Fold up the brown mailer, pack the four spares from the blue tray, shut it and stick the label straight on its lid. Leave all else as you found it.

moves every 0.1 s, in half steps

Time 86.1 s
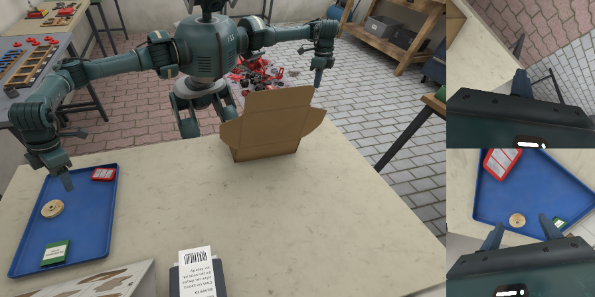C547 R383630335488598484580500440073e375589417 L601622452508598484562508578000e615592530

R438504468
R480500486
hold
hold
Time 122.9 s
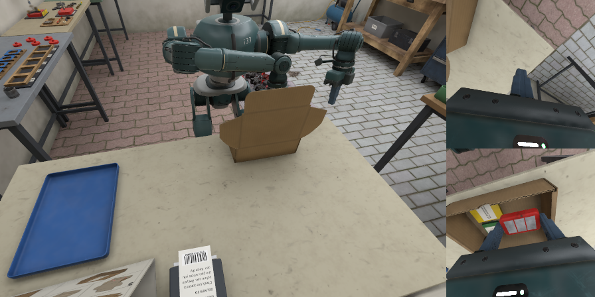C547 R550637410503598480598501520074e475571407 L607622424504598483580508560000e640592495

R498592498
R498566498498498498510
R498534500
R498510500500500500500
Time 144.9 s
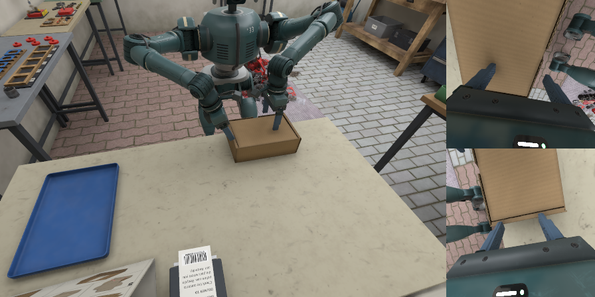C547 R508634396541591509522500402072e427578437 L547634412500600498478502598100e596560466

R497482495497500504500e504480503 L502482500
R495454487491502504466 L506456499504500501460
R485452462474506505500 L527444499502496500460
R470480439460510506500 L550452504502494500460
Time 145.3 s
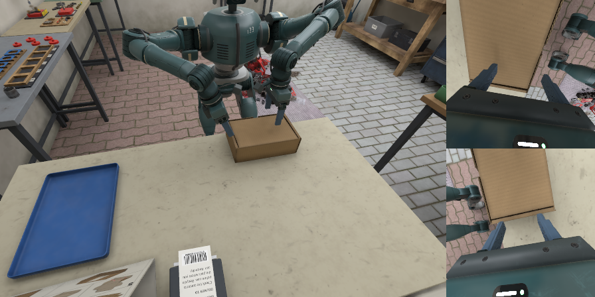C547 R506627393539592500520492402062e426573439 L550627412500600499477501597089e598557468

R465506423452512506500 L573472503502492500460
R467512422450512506500 L589488502500490500460
R472496421450512506500 L595494503500488500460
R477480424454510507500e500478508 L595494505502490500460
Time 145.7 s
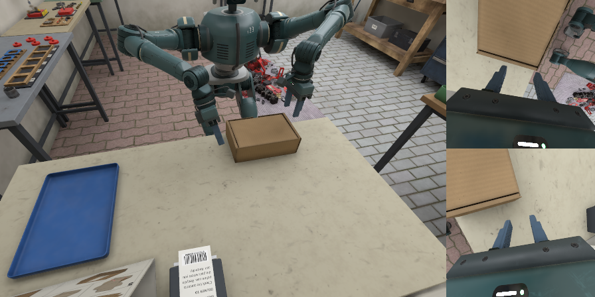C547 R500628378534589468513462408038e422571441 L565623413500600499471500596057e609557475

R485482452473506505500e503484505 L595494503500490498468
L595494503500488498500
R498500498498502500500 L595494503500488500500e536504532
L589496504500490500500
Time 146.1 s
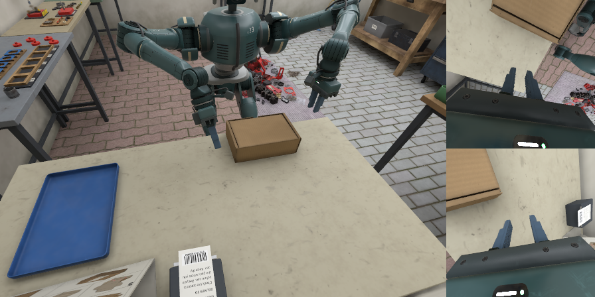C547 R497626369530583452511447416038e423569442 L589621414500600500462500593021e618559482

L555496503
hold
hold
hold
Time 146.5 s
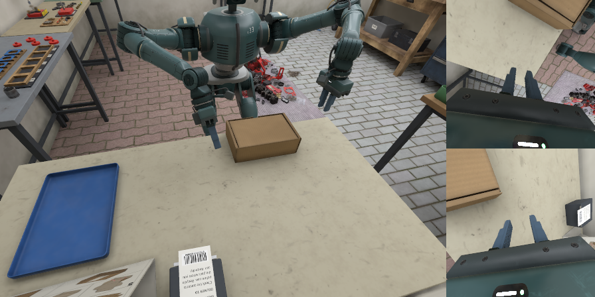C547 R497626369530582452510447416038e423569442 L596621414500600500460500592021e621559485

R502500500 L500502500 B501499500
B509496500
B522490501
L499502496 B536483502
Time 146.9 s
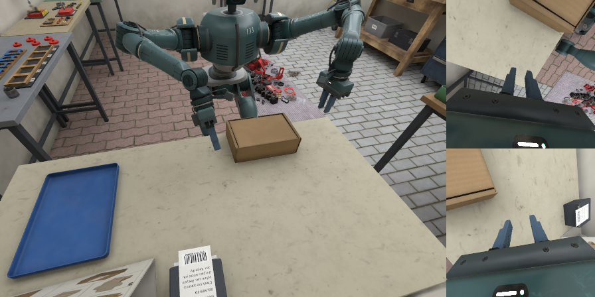C547 R497625365530582452511447416038e422569437 L595621410500600500460500592021e620559480

B545479502
B547478502
B542480502
B531485502
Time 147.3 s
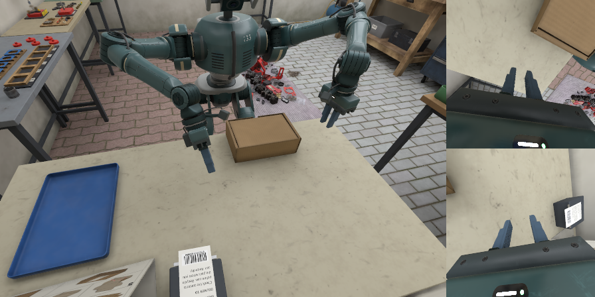C547 R493626346530583452511447416038e417569416 L591621392500600500460500592021e615559460

B516492501
hold
hold
hold
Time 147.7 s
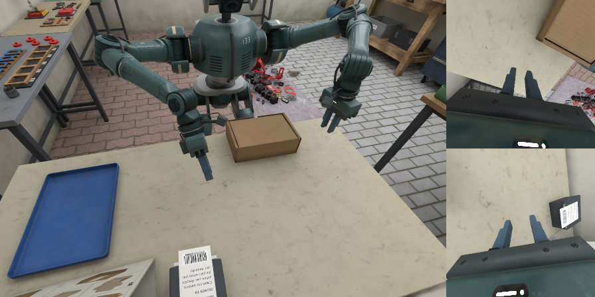C547 R492625340530583452511447416038e416569412 L590621386500600500459500591021e614559456

hold
hold
hold
R488500452479506504500
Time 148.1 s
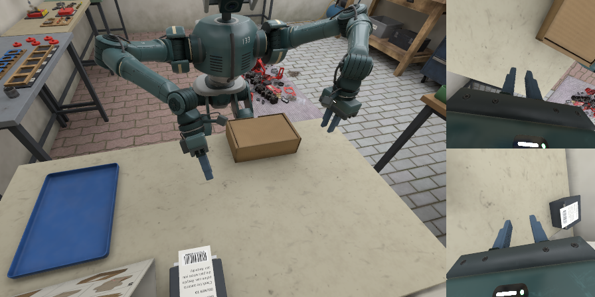C547 R492625339530582451511446417038e416569412 L590621386500600500459500591021e614559456

R476502403456510505500
R474504384447512507500
R474502384447512507500
R474500384447512507500
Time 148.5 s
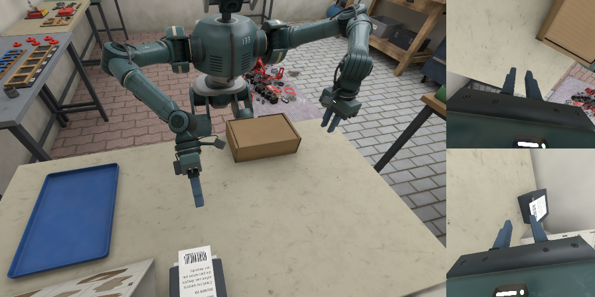C547 R487626317522562424508422438038e421573408 L590621386500600500459500591021e614559456

R474502394450512505500
R483502435467506503500
R495500476487502501500
hold
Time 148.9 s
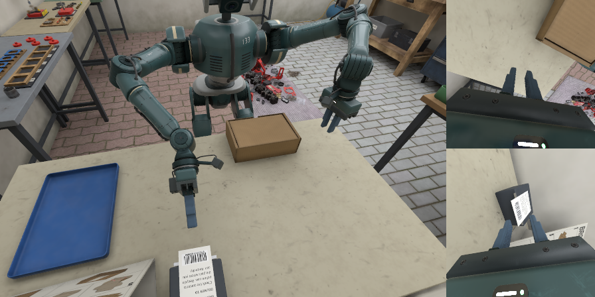C547 R483626302516543411507410458038e426581404 L590621385500600500459500591021e614559456

R500500500
hold
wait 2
R500500502
hold
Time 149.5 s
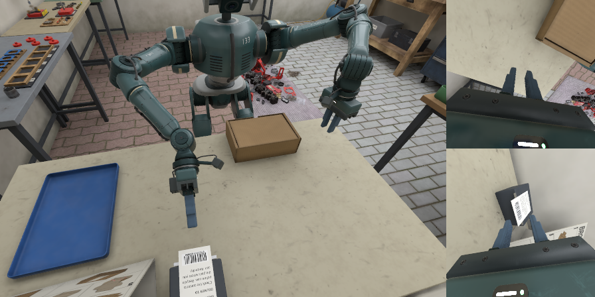C547 R483626302516542411507409458038e426582404 L590621386500600500459500591021e614559456

R500500500
hold
hold
R500516480
R501530459e538518486
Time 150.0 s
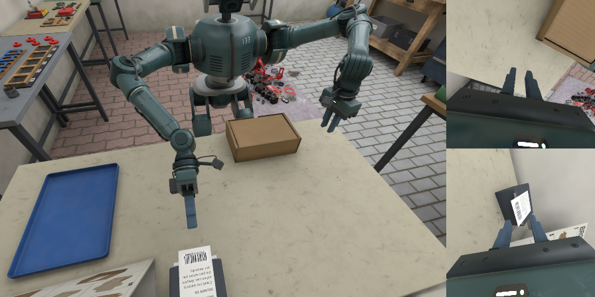C547 R483627301516542411507409458038e427583404 L590621386500600500459500591021e614559456

R504532454500498500500
R505524458
R504522462
R505516466500500500462
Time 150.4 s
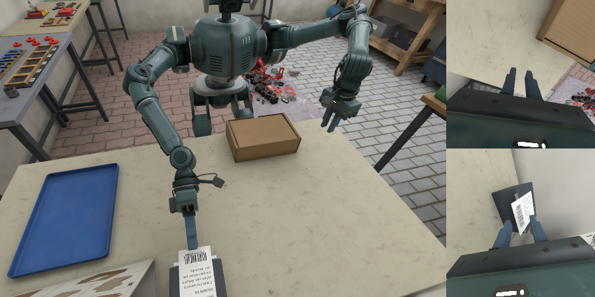C547 R484633291516542411507409458038e437588401 L590621386500600500459500591021e614559456

R504504480
R501496494
R498490500
R498492500
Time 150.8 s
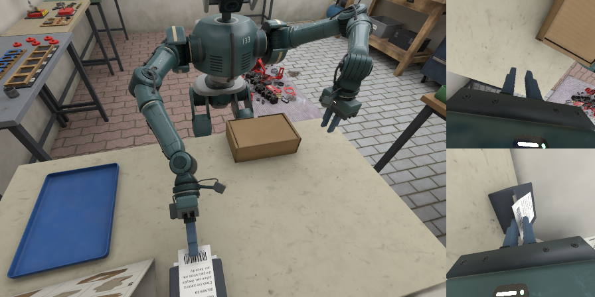C547 R485633289517542411507409458007e440589400 L590621386500600500459500591021e614559456

R500496500
hold
hold
R500486500
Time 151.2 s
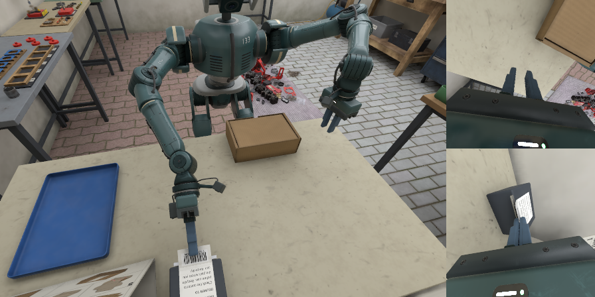C547 R485633288516542411507409458000e440588400 L590621386500600500459500591021e614559456

R500470500
R500460502e492486500
R500462502e489488504
R498458500
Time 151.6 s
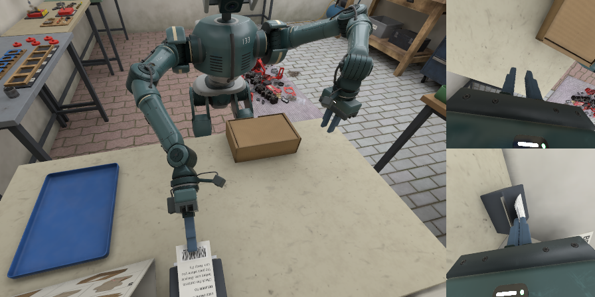C547 R484626289516543411507409458000e438585401 L590621386500600500459500591021e614560456

R502450500
R502442500
R500446500
R500466498
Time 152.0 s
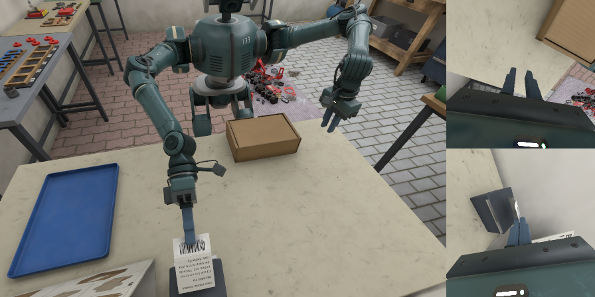C547 R485614289517543411508410458000e438580402 L590621386500600500459500591021e614559456

hold
R500500500
hold
R503498507
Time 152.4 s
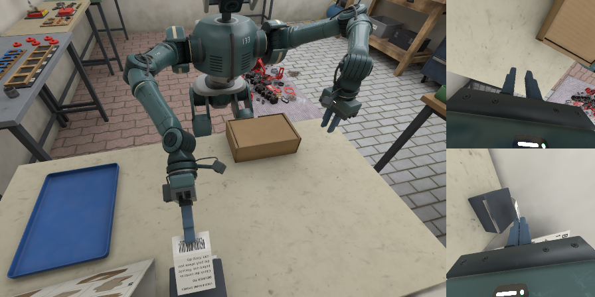C547 R485613289517543411508410458000e438579402 L590621386500600500459500591021e614559456

R526496540500498500500
R549494578500494500500
R561492597500494500500
R562494599500494500500
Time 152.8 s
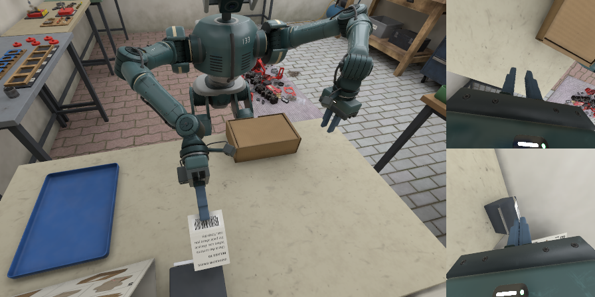C547 R493611303519542412509409459000e431574404 L590621386500600500459500591021e614559456

R565496598500494500500
R564498600500494500500e494478509
R565500598500494500500e505480505
R567502598500494500500e514482503
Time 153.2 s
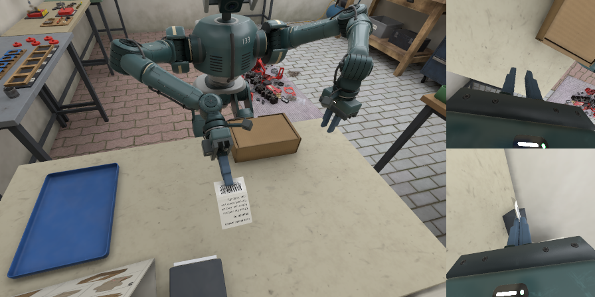C547 R507611324523542412511409460000e429570406 L590621386500600500459500591021e614559456

R567502598502494500500e522484501
R562502591502494500500e527486498
R539502556e519492498
R513502517e508496500
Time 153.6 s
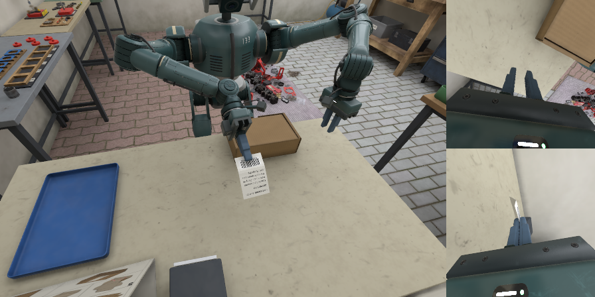C547 R519611342526542413513409460000e434567406 L590621386500600500459500591021e614559456

R500502500
hold
hold
hold
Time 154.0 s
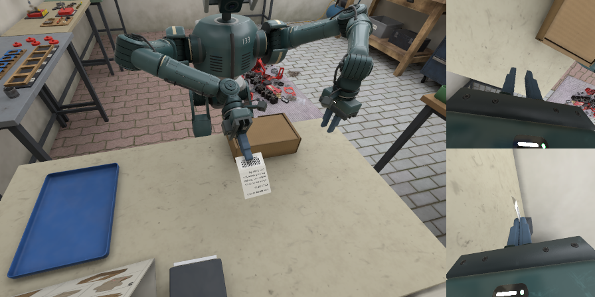C547 R519611342526543413513410459000e434567406 L590621386500600500459500591021e614559456

B497502497
B488508489
B476517477
B466525466
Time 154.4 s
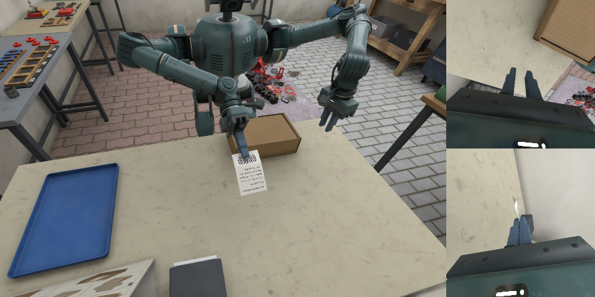C547 R516612347523543413511410459000e433567414 L588621388500600500463500593021e615559458

B459530459
B457531458
B459530460
B465526465
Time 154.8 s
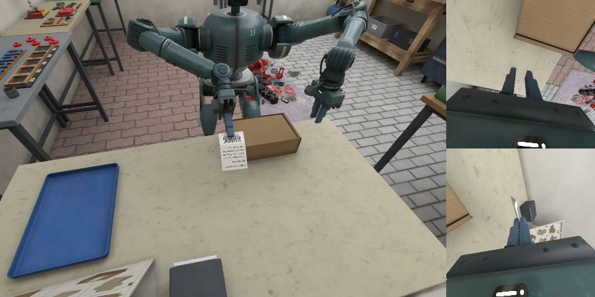C547 R506611367512542410506409458000e433567444 L583621399500600500474500597021e618559464

B474519473
B486510485
hold
hold
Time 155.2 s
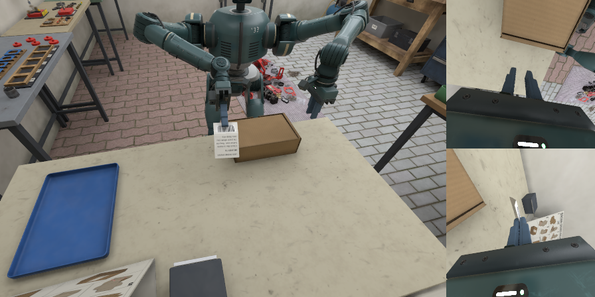C547 R503611376508542410504409458000e433567456 L581621403500600500480500598021e620559467

hold
hold
hold
hold
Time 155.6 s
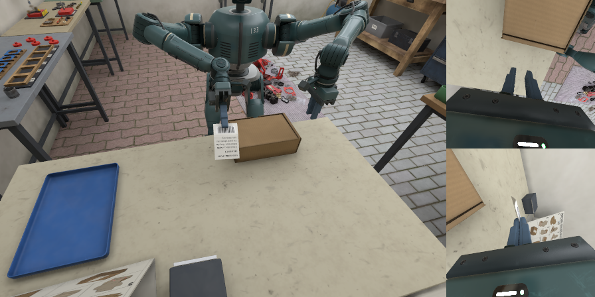C547 R503611375508543410504410458000e433567455 L581621403500600500479500598021e620559467

R536498540500496500500
R574496580500490500500
R592494594500486500500
R590496588500486498500e548482490
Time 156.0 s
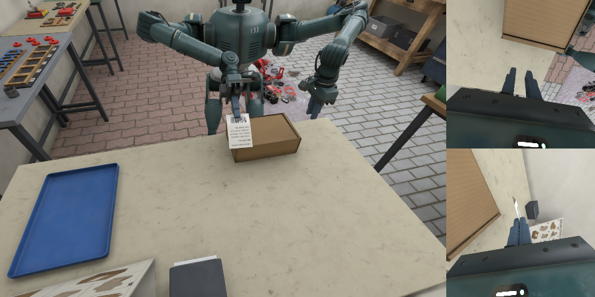C547 R513611386512542410506409458000e438565454 L581621403500600500479500598021e620559467

R584498580500490498500e558480490
R574498570500494500500e560484492
R554506550500496500500
R534520532
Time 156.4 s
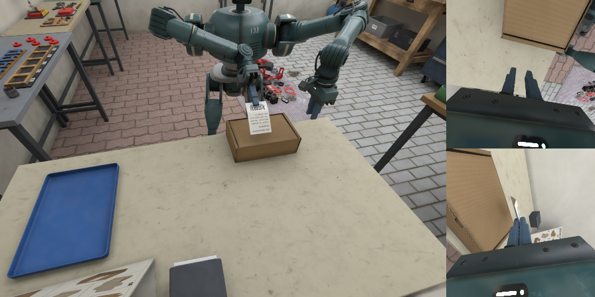C547 R531611404518542411508409459000e450562453 L581621403500600500479500598021e620560467

R516538518
R504548512 L494500498
R498548508 L464502490
R498542506 L432506484
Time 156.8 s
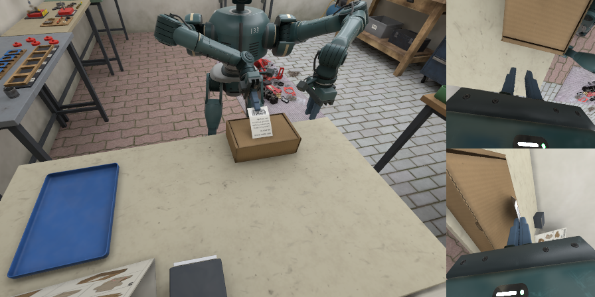C547 R533620407519542411508409459000e454567450 L578621402500600500479500598021e618559465

R498538506 L416508480
R498534506 L416506478
R498530504 L416506480
R498528504e508510496 L416506480e430502470
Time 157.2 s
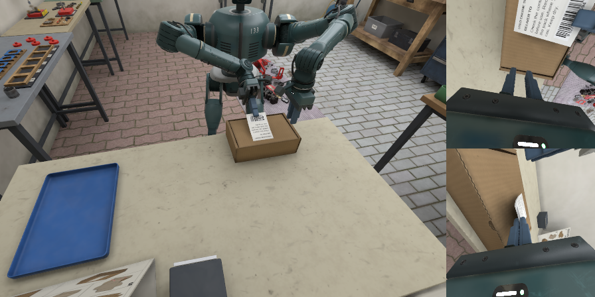C547 R533627408519542411508409459000e455571448 L560622398500600500479500598021e604561457

R500518502 L416506478e426504474
L420508480
L430522484
L442534486
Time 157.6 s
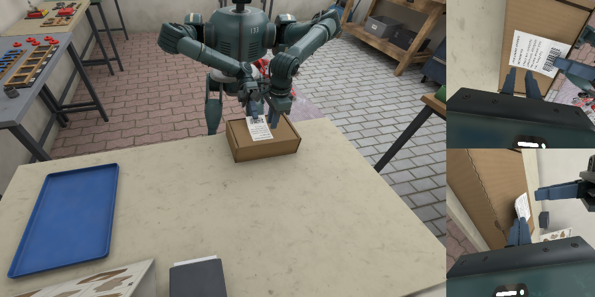C547 R533630408519542411508409459000e456572448 L543625393500600500479500598021e589563452

L460540490
L472540494
L486536496
L496528498
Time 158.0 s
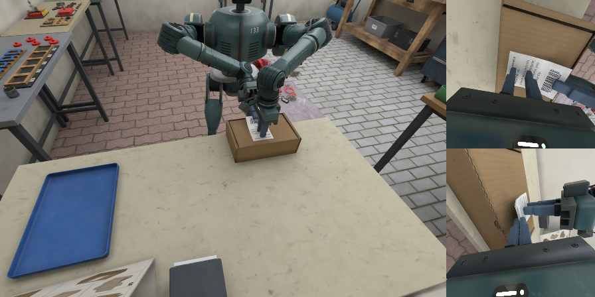C547 R533630408519542411508409458000e456572448 L536633392500600500479500598021e583568449

L500520500
hold
hold
R500498500498500500516
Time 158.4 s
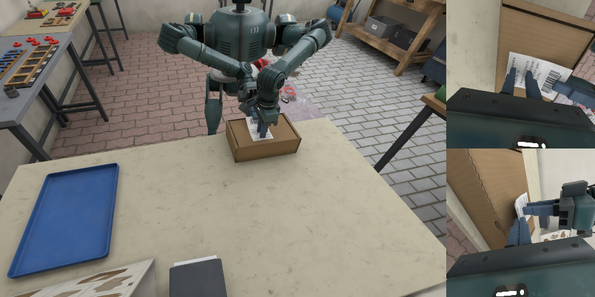C547 R533630408519543412508410458000e456572448 L536634392500600500479500598021e583568449

hold
hold
hold
R500500504
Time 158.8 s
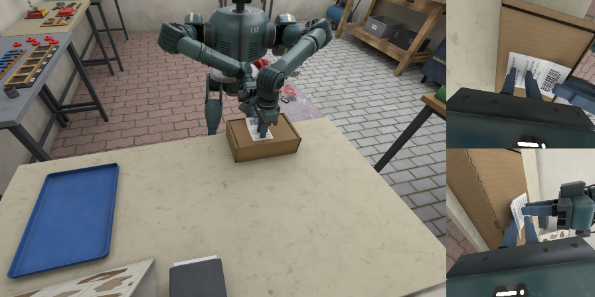C547 R533629409519542411508409459016e456572448 L536634392500600500479500598020e583568449

R498500510
R494498522
R492494530
R492490532
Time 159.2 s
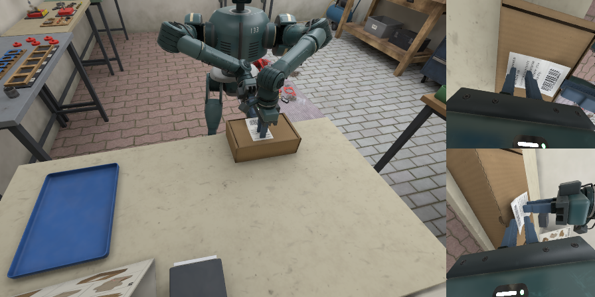C547 R532628413519542411508409459016e456571448 L536634392500600499479501598020e583568449

R492484538
R490482540
R494490524
R498498506
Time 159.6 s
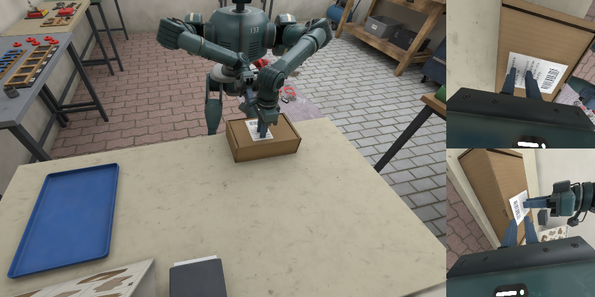C547 R530625421519542411508409459016e455569449 L536634392500600499479501598020e583568449

hold
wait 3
R500502494
hold
hold
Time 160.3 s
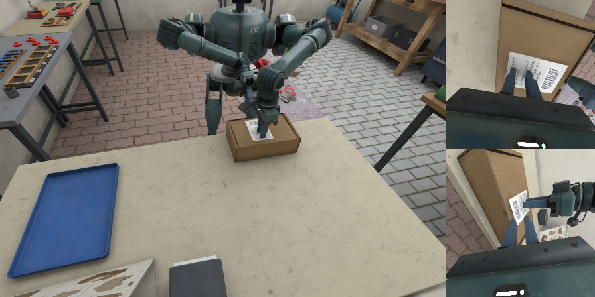C547 R530625420519542411508409459016e455569449 L536634392500600499479501598020e583568449

hold
R466490496502500500534 L500502500
R432478494e422474524 L500490498
R418472490504498502500 L500478498
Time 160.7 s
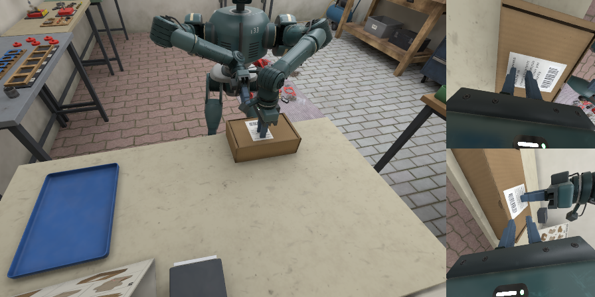C547 R523623419519542411508409458027e447566451 L536633391500600500479500598021e583568449

R422474488508496508500 L500470506
R420480480516492514500 L494472532
R422482472524488520500 L488478556
R422480470528486522500e420470572 L486494566e526462520
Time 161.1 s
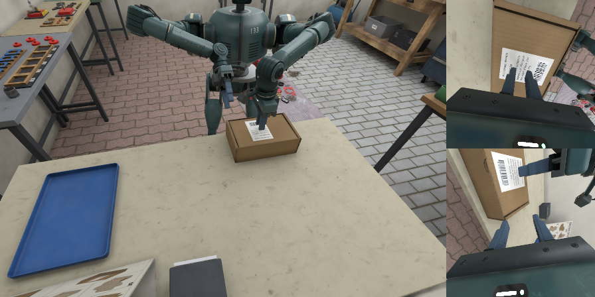C547 R505618415519554418520416449050e425561463 L534627398500600500479500598021e586563451

R424480470528486524500 L490512560
R424482468528486522500 L494524536
R424482468528486522500 L498532512
R424482468528486524500 L500536500
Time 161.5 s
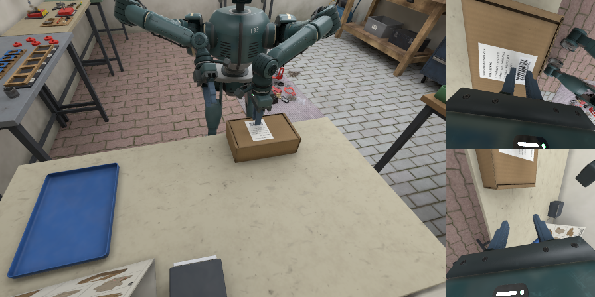C547 R489614408516573433538433436050e413557476 L533632406500600500479500598021e589560453

R430484472526486522500 L500532498
R456490484516490514500 L500518500
R484498494506496506500 L500510500
L500486500
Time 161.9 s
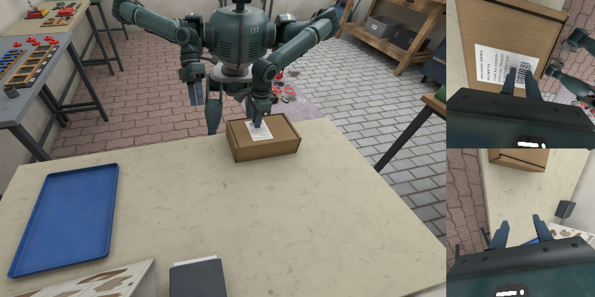C547 R479611405513582444549446432050e411558478 L533634406500600499479501598020e589561452

L500458500502500500530
L510434504
L524432508
L550450516
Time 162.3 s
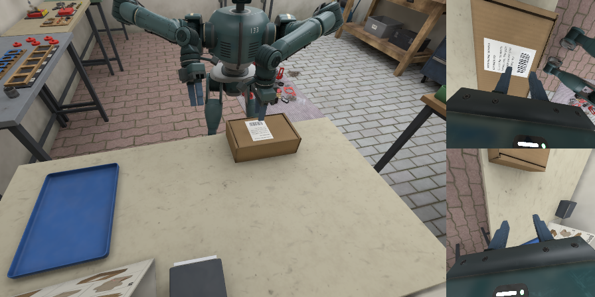C547 R479611404512582444549446432050e411558478 L535623407500600500479500598041e592557455

L572470524e562474532
L582480528
L582484528
L582484526
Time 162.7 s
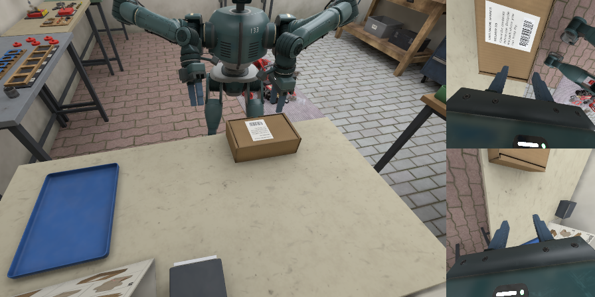C547 R479611404513582444550446432050e411558478 L552617413500600500479500598050e607553463

L584484528
L584484528
L582484528e560500548
L582484528
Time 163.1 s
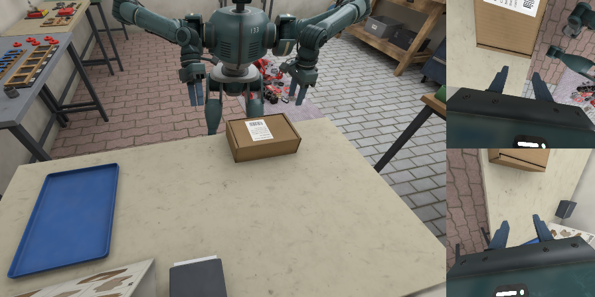C547 R479611404513582444550446432050e411558478 L568614418499600500479500598050e622553473

L582482528
L582484526
L576486526e552530540
L548490516e534526522
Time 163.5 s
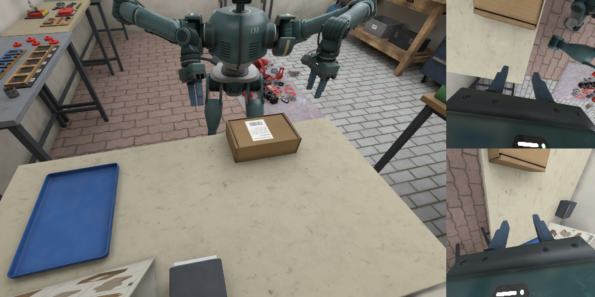C547 R479611404513582444549446432050e411558478 L587610425500600500480500598050e634558483

hold
hold
hold
hold
hold
